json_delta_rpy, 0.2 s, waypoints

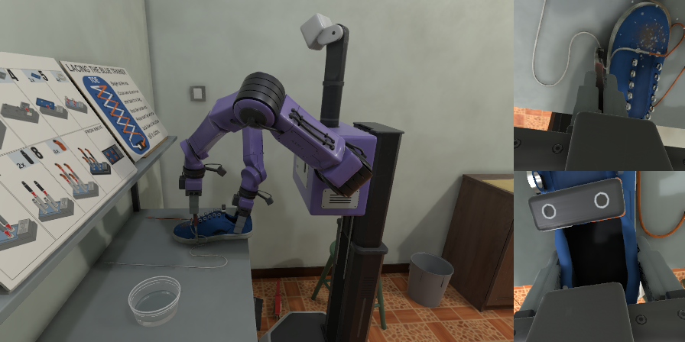R 349 -45 44, 28 3 -96, 8 -100 -1, 73. L 489 59 161, 7 -9 -99, 13 -99 10, 9. Base. Camera 321 885 567, -4 -95 -31, -100 4 2

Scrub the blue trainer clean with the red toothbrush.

{"right": {"position": {"x": 0.9, "y": -0.2, "z": -6.6}, "rotation": {"roll": -0.3, "pitch": 0.4, "yaw": 0.6}, "grip": 0.67}, "left": {"position": {"x": 2.1, "y": 10.7, "z": 22.5}, "rotation": {"roll": 2.0, "pitch": -0.7, "yaw": -20.3}, "grip": 0.00}}
